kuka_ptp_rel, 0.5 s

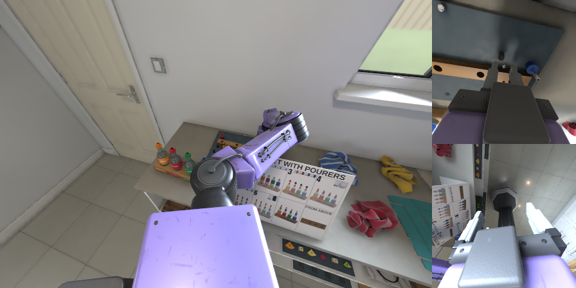R joints 143 19 59 83 103 110 -166, 483 -73 433, 0 0 -100, 0 -100 0, 94. L joints 97 29 -52 59 79 -70 9, 405 690 50, 0 1 -100, 92 -38 0, 27. Torso joints 825. Base. Head 85 46. Camera 57 81 702, 6 69 -72, 100 -9 0

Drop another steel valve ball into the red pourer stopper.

R: PTP_REL {A1 -0.11, A2 0.02, A3 -0.01, A4 0.07, A5 -0.01, A6 -0.14, A7 0.09}
L: PTP_REL {A1 2.86, A2 3.97, A3 -5.02, A4 4.69, A5 4.47, A6 11.57, A7 -16.47}
SET_torso({t1 0.9})
